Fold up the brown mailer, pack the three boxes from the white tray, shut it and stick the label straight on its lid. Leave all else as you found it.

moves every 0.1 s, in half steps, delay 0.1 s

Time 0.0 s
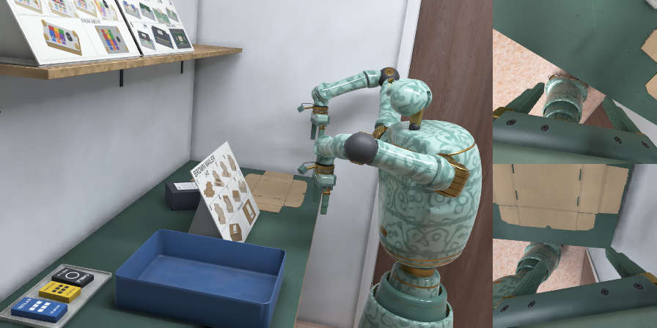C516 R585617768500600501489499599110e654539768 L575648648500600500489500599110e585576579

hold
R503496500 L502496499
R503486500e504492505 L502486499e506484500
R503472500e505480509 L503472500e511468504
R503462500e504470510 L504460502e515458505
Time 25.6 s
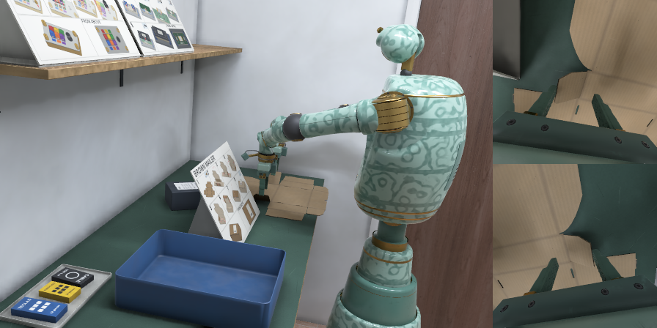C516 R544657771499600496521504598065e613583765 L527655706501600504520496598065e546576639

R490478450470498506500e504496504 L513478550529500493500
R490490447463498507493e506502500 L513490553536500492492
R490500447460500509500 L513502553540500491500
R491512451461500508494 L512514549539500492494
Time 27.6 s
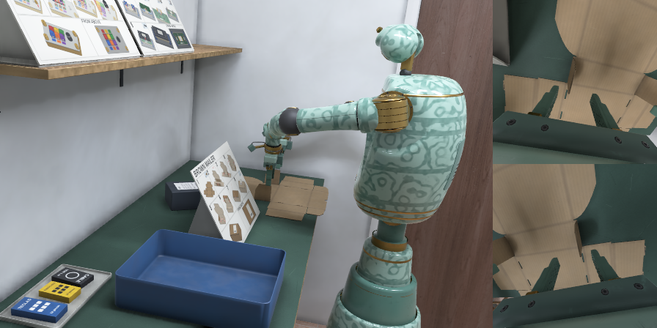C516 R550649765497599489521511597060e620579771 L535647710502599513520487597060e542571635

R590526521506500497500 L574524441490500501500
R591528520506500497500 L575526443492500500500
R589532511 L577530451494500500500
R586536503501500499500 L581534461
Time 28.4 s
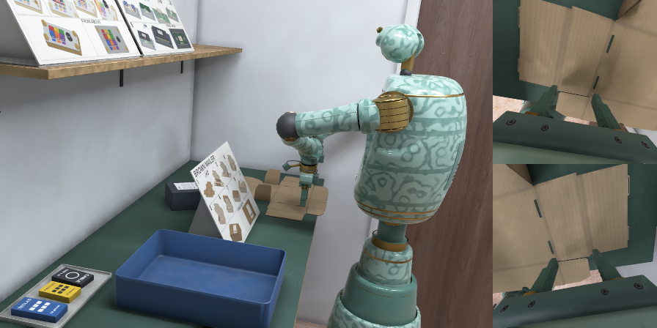C516 R589663769498600495521505598065e653578781 L569661690500600506520494598065e539574629

R550532495 L547530484
R517524498 L516522494
R499516499 L501516499
R497508500 L499510499
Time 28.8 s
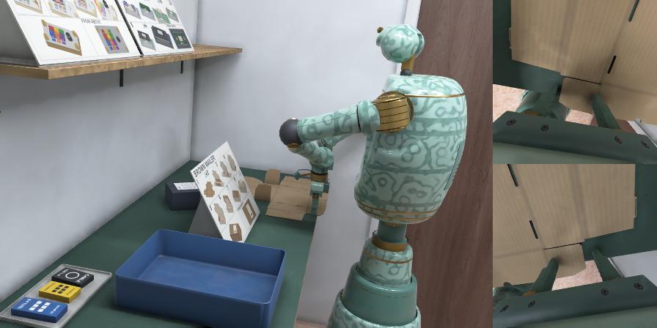C516 R597670768499600495520505598065e660578782 L577667688500600505520495598065e542580631

hold
hold
R499506499
Re510522491
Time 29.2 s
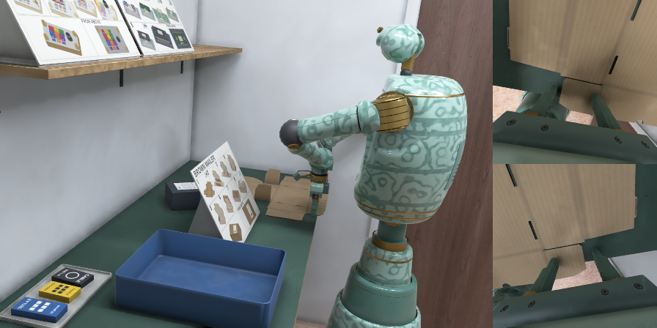C516 R597670768499600496521505598065e659578781 L577668688501600505520495598065e543580631

R497506500e519536485
Re519538482
Re518540481
Re518542478
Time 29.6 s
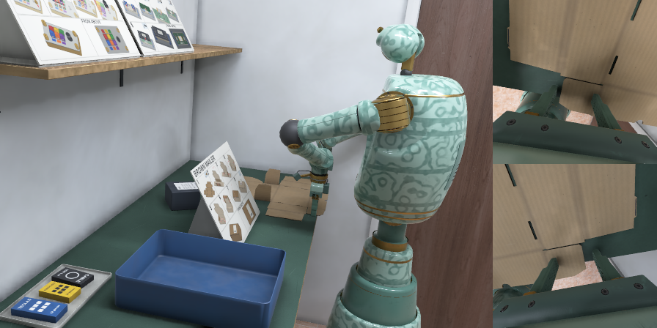C516 R597670768500600496521504598065e662584779 L577668688501600505520495598065e543580631

R497506500e518544475
Re518546473
R496504501e516550467
Re516552461
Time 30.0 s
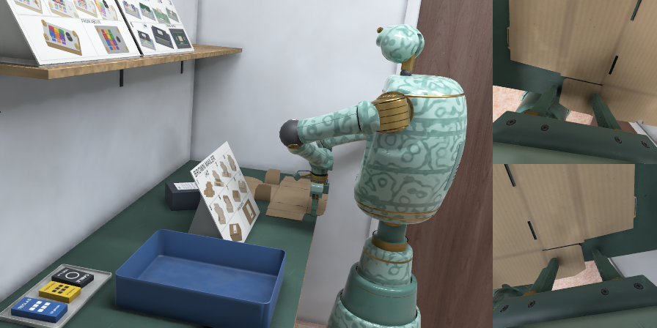C516 R598670768500600496521504598065e666593774 L577668688501600505520495598065e543580631

Re513554455
Re509556451
R499504501e505558446
Re500558441
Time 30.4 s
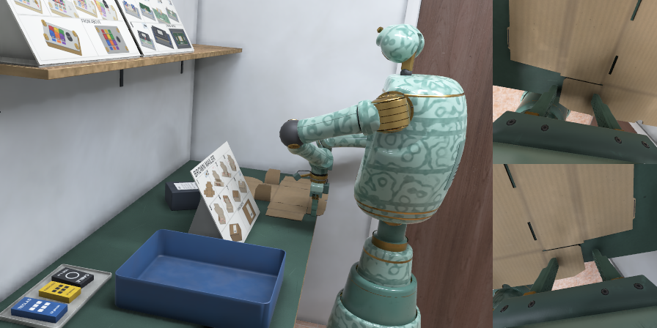C516 R597670768500600495521505598065e668604765 L577668688501600505520495598065e543580631

Re498542453
hold
R499504499
hold
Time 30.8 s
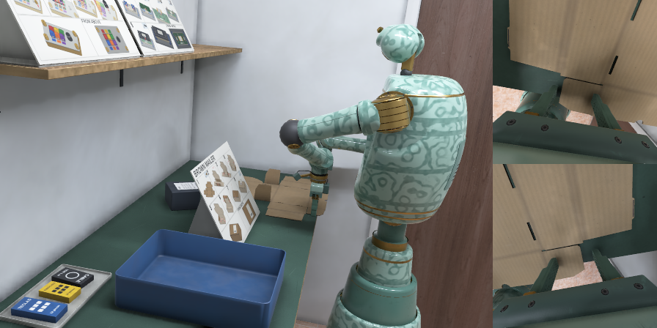C516 R597670768499600495521505598065e668612757 L577668688501600505520495598065e543580631

hold
R497504476499500501500 L502502511500502500500
R496502457499502501500 L503500519500504500500
R496500463 L502500517
R497498481 L501496510
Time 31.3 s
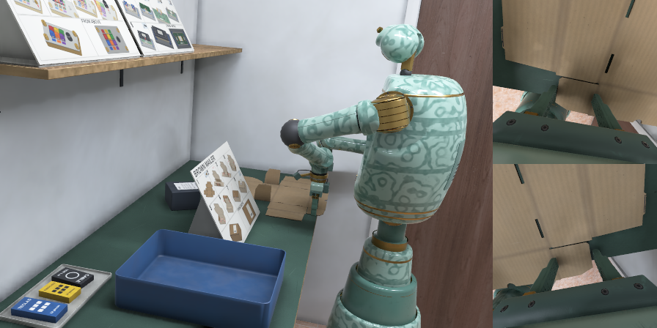C516 R597670763499600496522504598066e669613756 L578668690501600504522496598066e544580633

R498490489 L503488506
R498478489 L501478507
R498468486 L502466511
R497462481 L505460517
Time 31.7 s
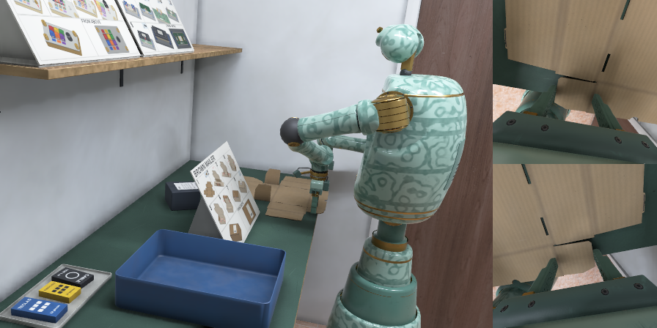C516 R597667763499600496522504597067e669612756 L578665690500600504522496598068e543579633

R494460473e494494508 L507458526
R493462466496500501495 L508458533504500499495
R491466460489500502500 L509460540511500498500
R488470454477498505490 L509466546520500495490
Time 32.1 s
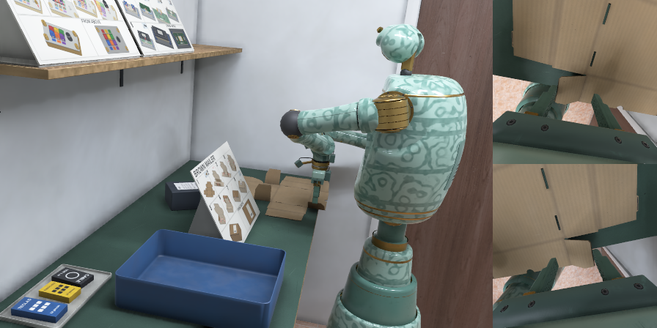C516 R596657758499600497522504597065e668610759 L579655694501600504522496597065e543573636

R488476448469498507500 L510478550529500493500
R488488446461498508492e503510489 L510490553537500490493e491520476
R488500446459498508500 L510500553540500491500e493534469
R488512448460500509494 L509514549539500492494
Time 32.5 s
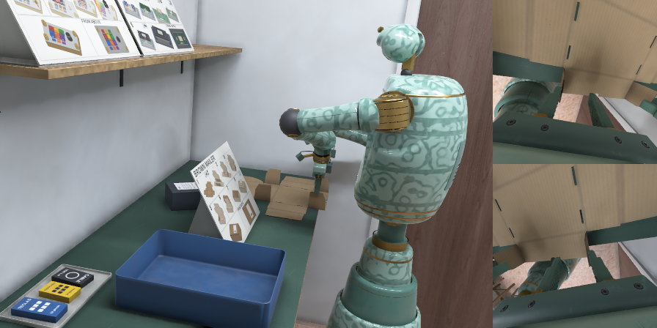C516 R594651748494597475521525594049e668608761 L581649704505597525521475594050e542572635

R489526456466500507500 L508528544533500492500
R489530464474500507496 L508532536527500494496
R494536473487500504500 L507536526516500496500
R497544481499500501500 L505544517504500499500
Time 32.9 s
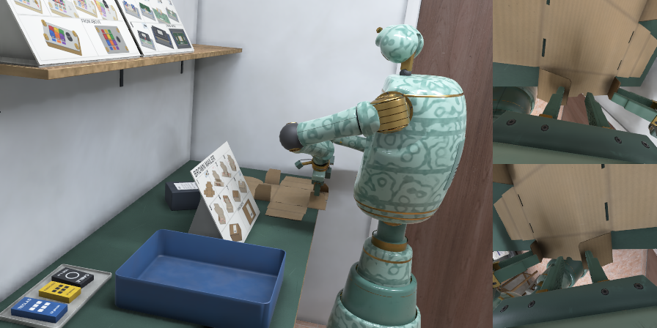C516 R591657739490589455520546587040e668614755 L583655713510589544520455587040e543582630

R498546489506500500500e494524467 L502546511496500501500
R497540494509500498500e496520471 L503538506494500503500
R500520497 L501522501496500501500
R501500501504500499500 L500502497497500500500
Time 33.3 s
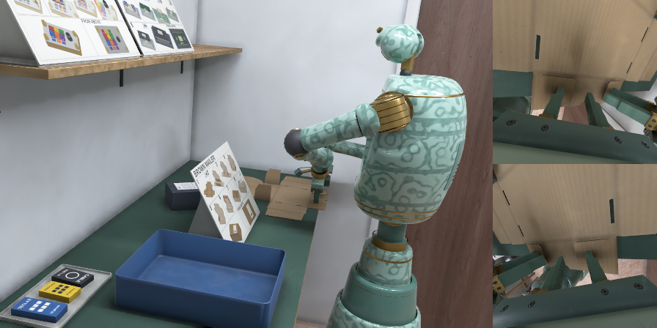C516 R591665737491590458520543588040e667618749 L583663716509590542520457588040e547588633

R505474514511500498500 L496474484489500502500
R508444533521500497506 L492444467477500505506
R511438544527500494500e499464550 L488438454471500507500e477426516
R512448554529500493513e495464545 L484448444471500507515e480428513
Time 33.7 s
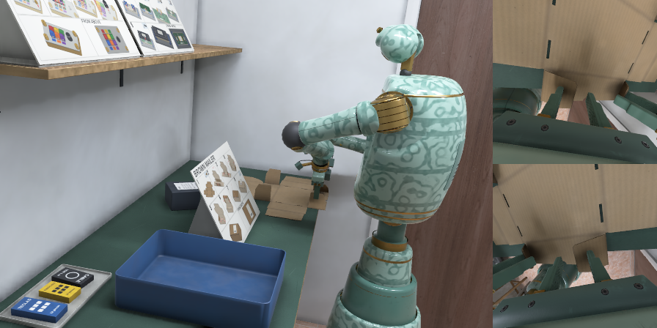C516 R592658742492595470521531593045e668615754 L582656711507595531521468592046e545582635

R503456565526500493500e487462545 L472454439471500507500
R491460576524500494507e475464541 L456458431473500506507
R482476587520500495500e472476528 L445476425477500505500
R476498595516500496500e468490513 L439498421483500502500
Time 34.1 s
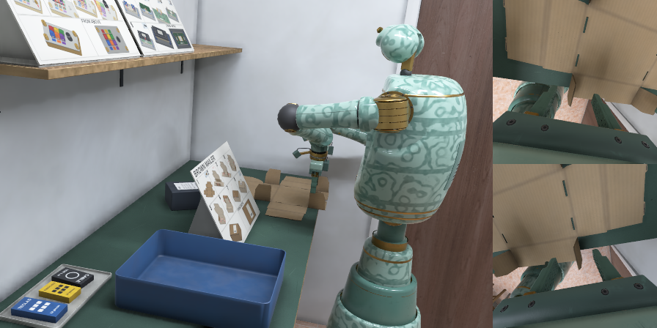C516 R591649758497599489522512597065e665607763 L575646697502599512522488597066e540568634

R470524589510500496500e463508495 L435522429490500501500
R464542579504500499500 L433542439493500501500
R460552575 L435554446
R461556573 L433556450
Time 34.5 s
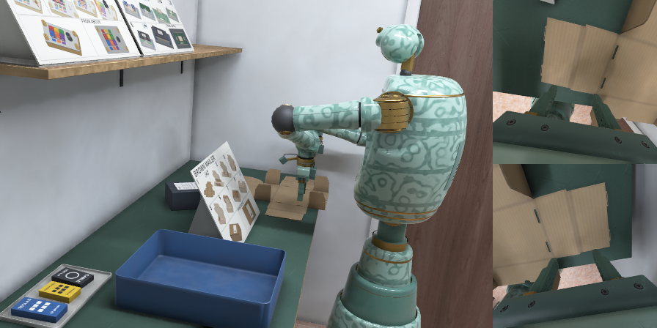C516 R585655777500600494522506597065e656607763 L561653682501600505522495597066e534567621

R460558572 L433556450
R462554565503502503500 L440554455
R477544540 L466548477496500501500
R492532512 L491538502491500502500
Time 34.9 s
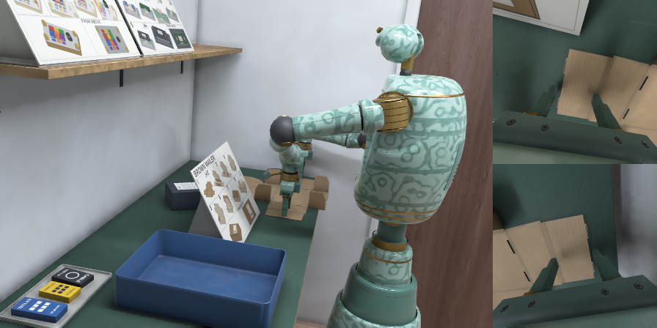C516 R577667792500600493522507597065e642607761 L547665673501600504522496597066e533574610

R500520503 L504522510493500504500
R501494499500500500500 L500502500500500500500
hold
R500496500
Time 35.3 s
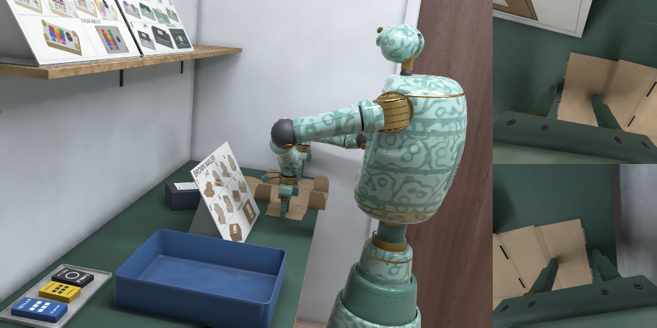C516 R576668792499600494522506597065e640607761 L547667673501600503522497597066e534576611

hold
hold
R504504499 L503502506497500503500
R508510500501500501500 L504504510494500503500
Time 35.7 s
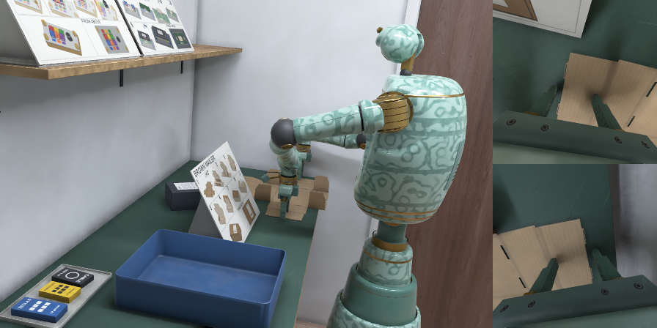C516 R576669792499600494522506597065e640607761 L547667673501600502522498597065e534576611

R507510502 L504508507496500501500
R501508501 L503512503
hold
hold
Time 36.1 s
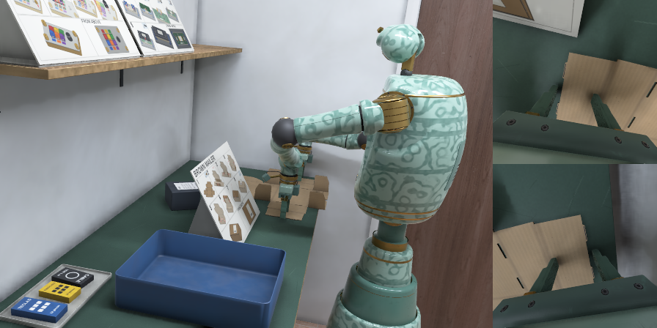C516 R578670792499600495522505597065e641608760 L547667674500600501522499598065e535576614

hold
R495504486
R493502474
R493500477
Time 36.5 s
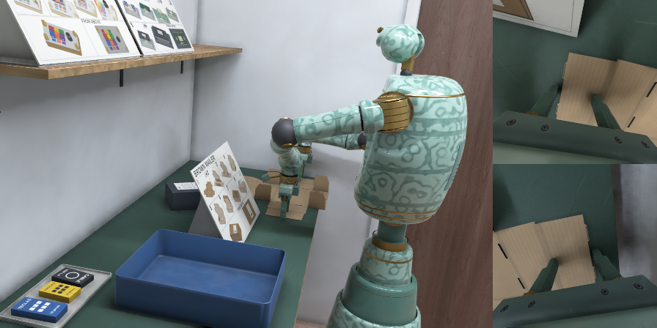C516 R577670791499600495522505597066e641608760 L547667674500600501522499597064e535576613

R495498486
R495490486
R494480484
R491470478496500501507
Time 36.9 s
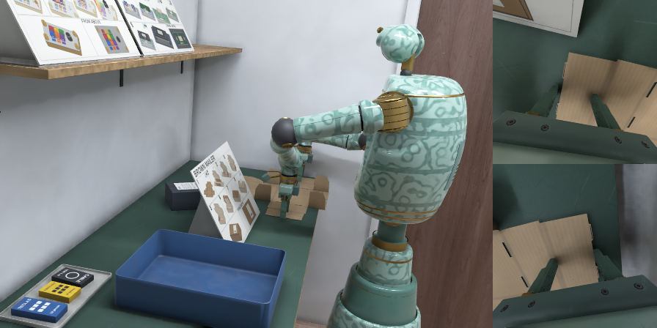C516 R577668790499600496523504597069e642609760 L547667674500600501522499597063e535576613

R490462471
R489460464
R488464457
R485468448
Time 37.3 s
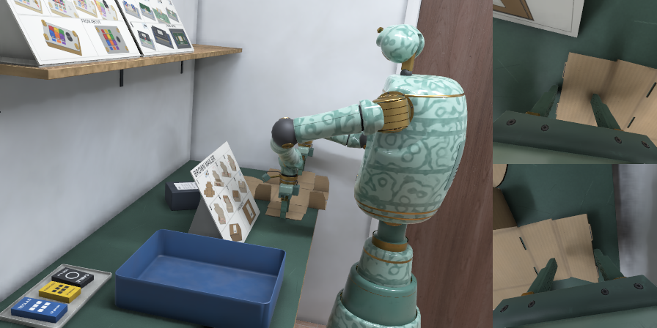C516 R576659786500600498523502597070e643608761 L547667674500600501522499597064e535576613

R487474450491498502510
R495482486491498502503
R504488531
R507514553496500501507
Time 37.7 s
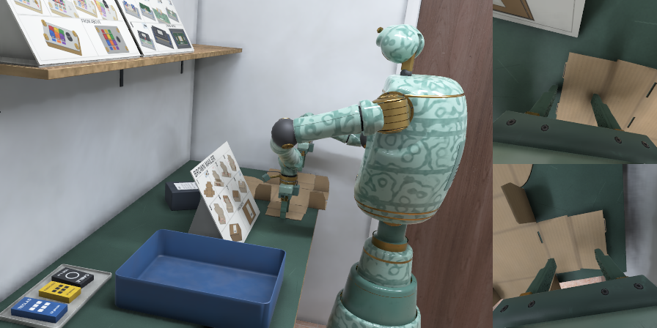C516 R575653782499600496523504597072e644607762 L547667674500600501522499597064e535576613

R509546549
R504570529499500501500
R500574506497500503500
R496542490494500503500
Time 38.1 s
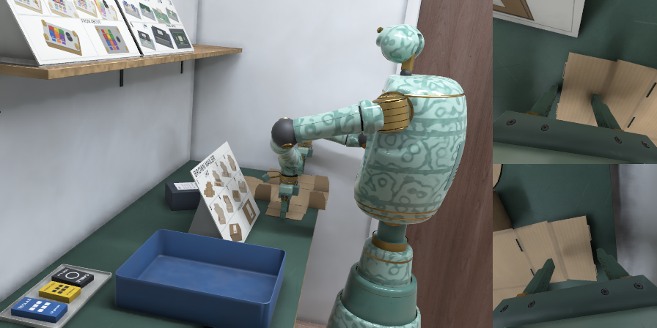C516 R577664790499600493523507597080e642607762 L547667674500600501522499597064e535576613

R494500481487500504500
R494466473478500506500e499500499
R492448464471498507500e498496504
R490446450467498508500
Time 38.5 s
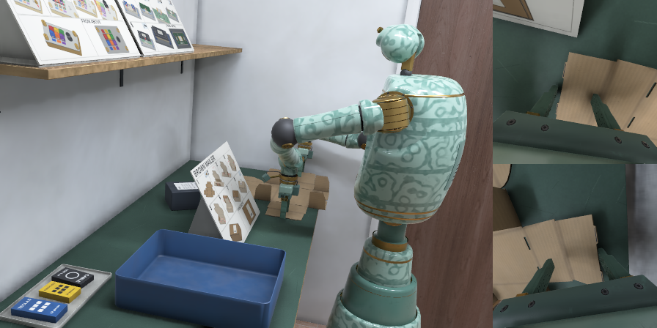C516 R576662785495598481522520595081e641608761 L547667674500600501522499597064e535576613

R488452451470500506460
R494480478494500500500
R501510507520500495460
R504520516531500493471
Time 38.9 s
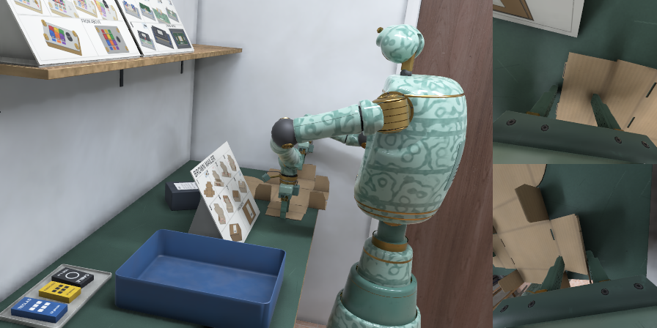C516 R574655779493596472522529593031e642607762 L547667674500600501522499597064e535576613

R502516511533500492470
R498510504530500491500
R497506497526500493500
R499502499516500496500
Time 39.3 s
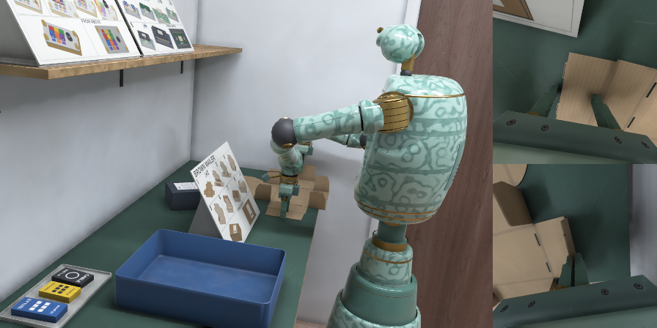C516 R575658781499600496523504597003e643608761 L547667674500600501522499597064e535576613

hold
hold
hold
hold
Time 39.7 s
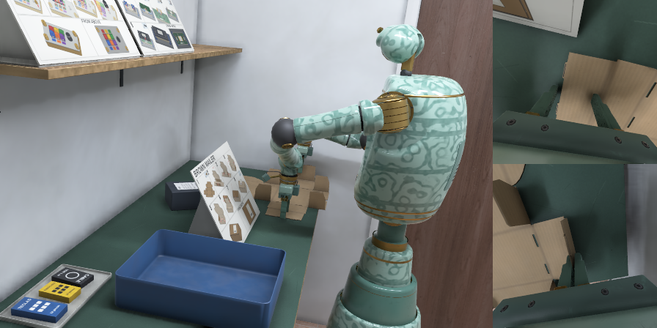C516 R575658781500600500523500597003e643609760 L547667674500600501522499597064e535576613

hold
R500502503
hold
R500502503
hold
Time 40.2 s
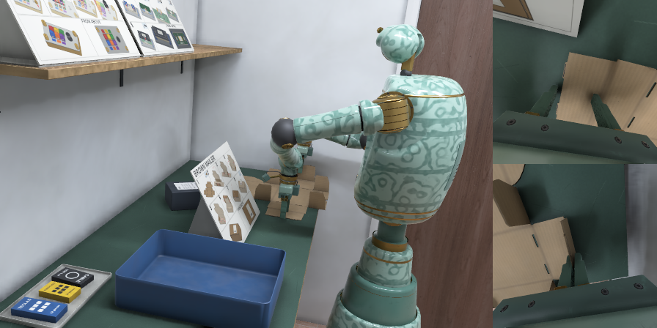C516 R575658781500600499523501597003e643609760 L547667674500600501522499597064e535576613

hold
hold
R499516501 L503508503501500499500
R499530501 L504504504506500497500
R499522499 L505502514504500499500
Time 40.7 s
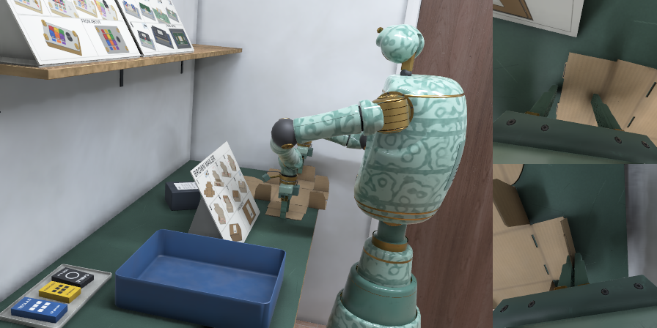C516 R575660781500600500523500597003e643609760 L547668675500600502522498597064e535576613

L506500522
R501506499 L505500517500500500500
L502498511
L502490509
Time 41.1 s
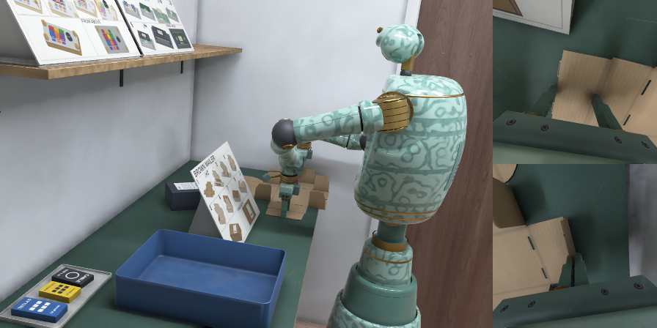C516 R575662782500600501523499597003e643610759 L548668677501600504522496597067e535577614

L502478511
L505466517
L506460522
L509456530
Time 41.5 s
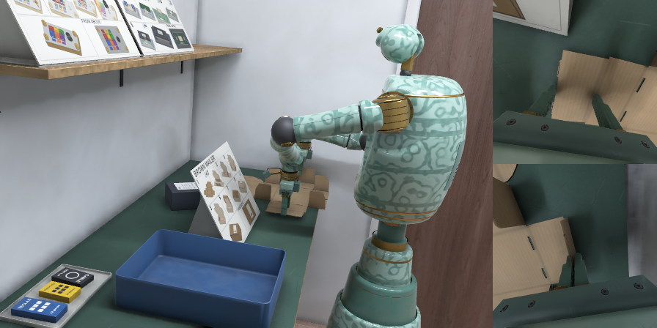C516 R575662782500600502523498597003e643610759 L548664678500600503522497597068e534575615

L510456537
L512462546504500499507
L512468546506500500510
L502476511507500499503
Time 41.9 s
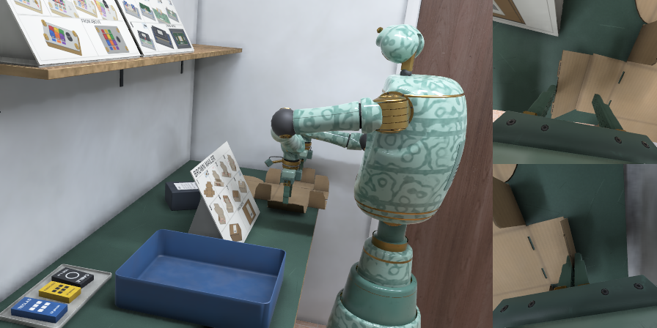C516 R575662782500600502523498597003e643610759 L549654684500600502522498597069e534569620

L490482466
L486512446503500500505
L490546450
L496570471501502499500
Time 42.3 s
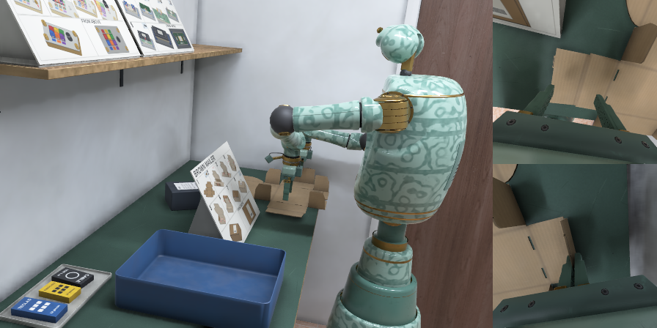C516 R575662782500600500523500597003e643610759 L548652680500600505522495597080e533567614

L499574496504500499500
L504542510509500498500
L505498520513500496500
L506466530523500495500
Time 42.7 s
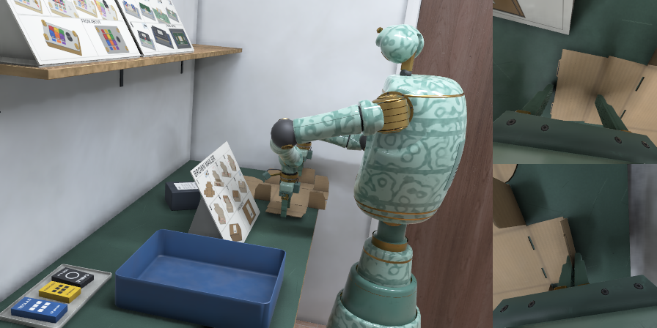C516 R575662782500600500523500597003e643610759 L548665678502600508522492597080e534577611

L509448540530500494500
L513440553534500493500
L516448556533500492460
L507480526507500496460
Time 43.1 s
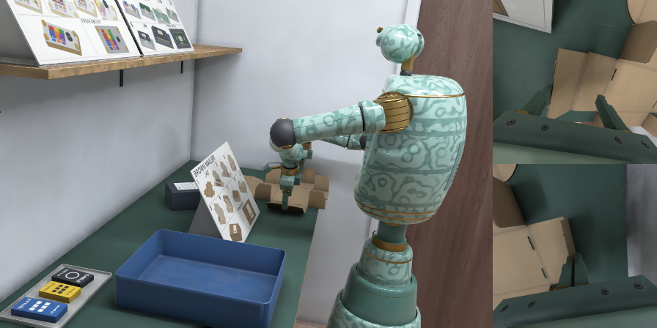C516 R575662782500600502523498597003e643610759 L550655685505596527522473594081e533575606

L499510493480500505460
L495518486469500507464
L498512489466500507461e507476564
L499506493467500508500
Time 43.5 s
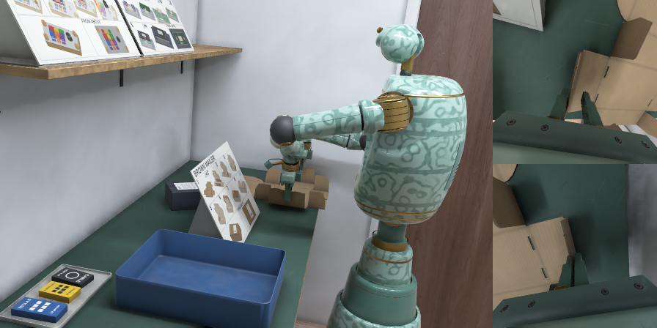C516 R575662782500600501523499597003e643610759 L550655686504598519522480595013e533573611

L499502499473500509500
L499500499484500506500
L497500497494500503500
L497500497
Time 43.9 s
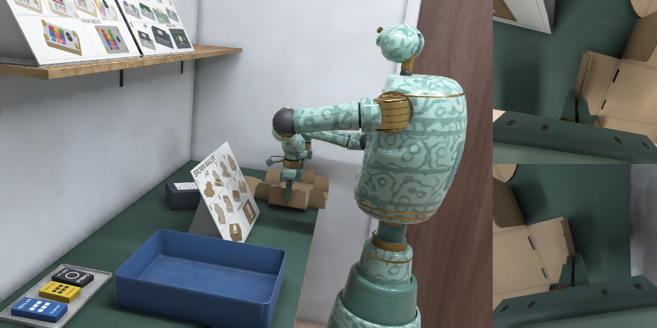C516 R574662781499600500523500597003e643610759 L550656686500600500522499597003e535570623

hold
R503502497e497506494 L499500496
R502488485 L494500487499502501500
R500472467500502497500 L487498474
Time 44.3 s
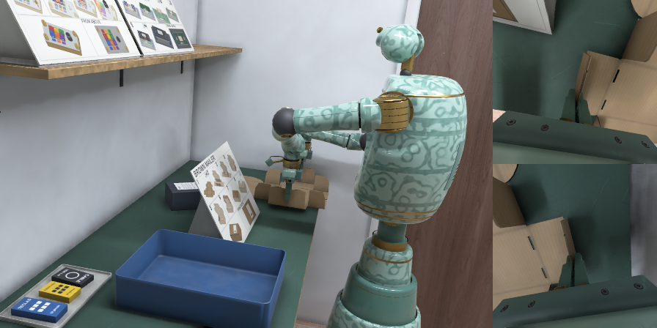C516 R574662781499600500523501597003e643610759 L550656686500600500523499597003e535570622

R495470450 L486492458499502501500
R494478440500502500500 L490488447
R494480443 L489480456
R491474449 L489472473500502500500
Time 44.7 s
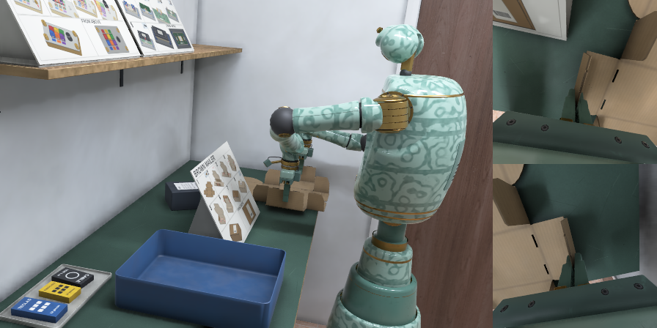C516 R574657772500600500525500597003e644611758 L547655677499600500524500597003e533568615

R485464457497500500500 L487462501
R482456462497502500500e474492502 L486456523499502499500
R475456461497502500500 L485456543
R470462455 L490460555501502499500
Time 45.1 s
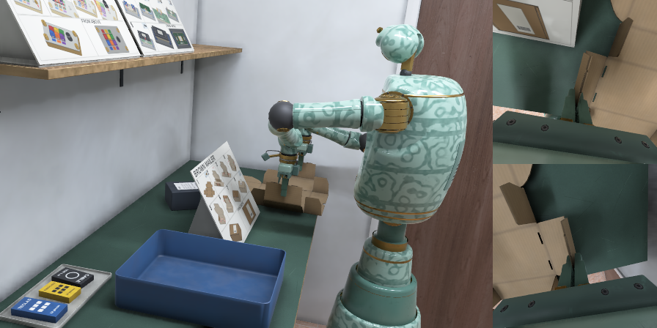C516 R571649762500600501527499596003e641610758 L544647676499600499526501596003e531562612

R474468445e471478513 L501468561
R482476438e478480512 L513478564
R484490438 L518490565
R486498443 L517498557
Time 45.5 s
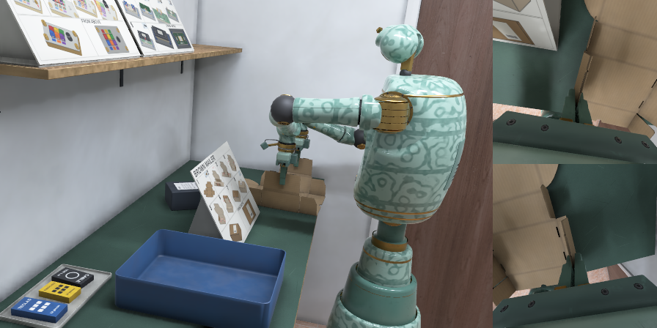C516 R565642751501600501528499596003e634606760 L544640688500600499528501596003e534559623

R490500463 L511500536
R498498486497498500523 L502496511503498500523
R503486497 L500482500
R505474509499498501511 L498472491501498499528
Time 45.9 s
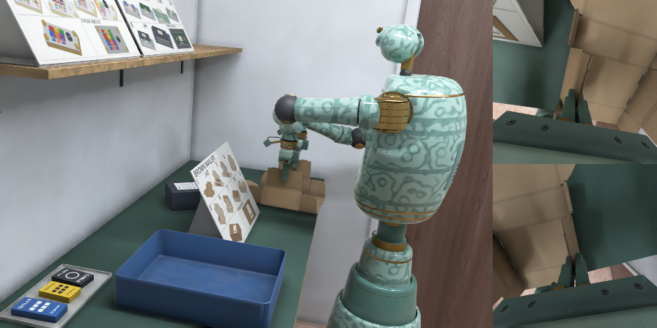C516 R563642743500600500528500596020e630606758 L547640696499600499528501596003e537560630

R512484540 L491482460
R519500572 L479498427
R524516589 L475516407
R527518592500500500510 L475520404500500500510
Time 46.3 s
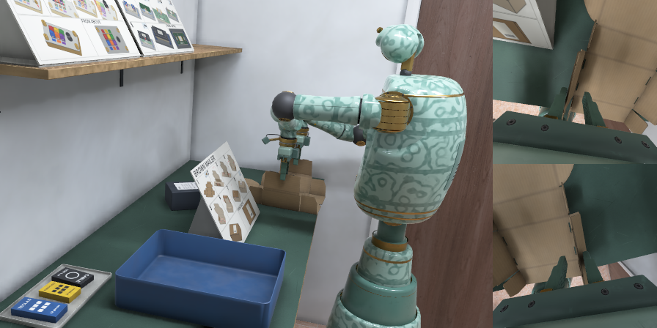C516 R565639752500600500528500596031e634603763 L544636688500600500527500596031e533557621

R522488575 L479490424
R509458551501494501507e505476523 L488460454500506500510
R470460530503466500500e465484500 L500464500499534499500
R431480514503434500508e426490478 L512484540497564500510
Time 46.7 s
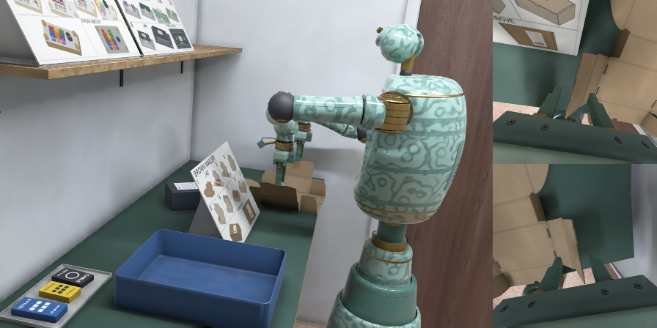C516 R569637768500600499526501597048e639600767 L540634672499600501529499596051e530554605

R412488507503420500500 L516494559500576500500
R414492500503418500511 L517498560500578500508
R427502480501418501500 L518516559500580500500
R439516463503418503511 L520536560500580500509
